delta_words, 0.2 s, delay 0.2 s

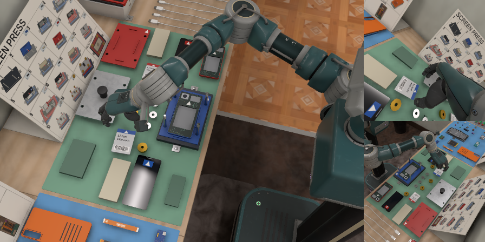R -147 963 536, -1 100 1, -98 -1 18, 67, tips 15 6 125, 24 88 126, 6 88 125, -10 40 66, -22 39 59. Base. Camera 1051, 2 87 49, 100 -2 0

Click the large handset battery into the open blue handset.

R left 1 down 43 tipaway 0 open 1t500500500i500499500m500500500r500500500l500500500 B500500500
